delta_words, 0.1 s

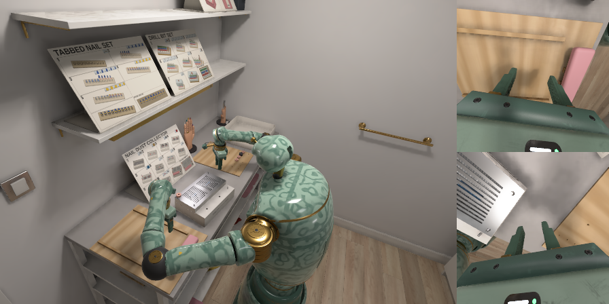R 0 849 1146, -1 100 0, -34 0 94, 36. L -222 865 707, 0 100 0, 84 0 -55, 64. Base. Camera 971, 4 55 84, 100 -7 0

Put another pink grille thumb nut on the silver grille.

R right 28 down 10 away 49 tipaway 0 L right 0 B500500500
